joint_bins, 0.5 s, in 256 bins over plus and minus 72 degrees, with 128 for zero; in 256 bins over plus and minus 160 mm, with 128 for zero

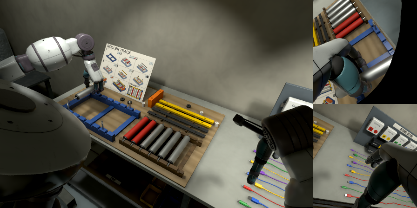R joints 104 60 -45 126 -111 101 -126, 635 -256 320, 0 0 -100, 100 0 0, 119, tips 21 -14 152, 30 130 154, 6 130 155. L joints 94 86 -54 96 102 -96 -65, 558 628 185, -9 38 -92, -22 89 39, 27, tips 21 -35 153, 29 -83 154, 6 -83 155. Torso joints 414. Base. Camera 128 -288 795, 59 55 -59, 72 -70 6

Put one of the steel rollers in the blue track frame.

128 128 128 128 128 128 128 255 128 128 128 128 128 128 128 128 128 118 134 125 115 130 137 107 27 128 128 128 128 128 128 128 128 128 128 128 128 128
